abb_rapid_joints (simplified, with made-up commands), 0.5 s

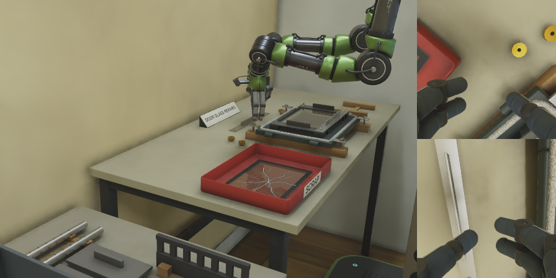R joints -22 20 71 -13 -60 -155, 600 -32 106, -12 0 -99, -99 0 12, 17, tips 0 -17 146, 12 17 146, -12 16 146. L joints 15 -2 103 33 -87 114, 472 271 131, -4 6 -100, 59 -81 -7, 39, tips 0 29 146, 12 -27 147, -12 -28 147. Torso joints 815. Base. Camera -204 1729 578, 48 -81 -32, -86 -52 2
T_ROB_R: MoveAbsJ [-21.7,20.5,70.5,-13.3,-60.3,-155.1], v10, fine, tool0;
T_ROB_R: g_MoveTo 16.8;
T_ROB_R: Set_thumb [0.0,-17.4,145.6];
T_ROB_R: Set_index [11.5,16.5,146.2];
T_ROB_R: Set_middle [-11.5,16.4,146.2];
T_ROB_L: MoveAbsJ [14.7,-1.7,102.8,33.2,-86.9,113.9], v10, fine, tool0;
T_ROB_L: g_MoveTo 39.2;
T_ROB_L: Set_thumb [0.0,28.7,145.8];
T_ROB_L: Set_index [11.5,-27.5,146.7];
T_ROB_L: Set_middle [-11.5,-27.8,146.9];
Set_torso [815.2];
Set_base [0.0,0.0,0.0];

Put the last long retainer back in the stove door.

T_ROB_R: MoveAbsJ [-20.1,28.2,51.3,-14.7,-48.3,-153.3], v200, fine, tool0;
T_ROB_R: g_MoveTo 16.6;
T_ROB_R: Set_thumb [0.0,-17.3,145.6];
T_ROB_R: Set_index [11.5,15.9,146.1];
T_ROB_R: Set_middle [-11.5,16.8,146.2];
T_ROB_L: MoveAbsJ [14.7,-1.8,102.9,33.2,-86.9,113.9], v10, fine, tool0;
T_ROB_L: g_MoveTo 39.0;
T_ROB_L: Set_thumb [0.0,28.7,145.7];
T_ROB_L: Set_index [11.5,-27.6,146.7];
T_ROB_L: Set_middle [-11.5,-27.9,146.9];
Set_base [-0.1,0.1,0.0];
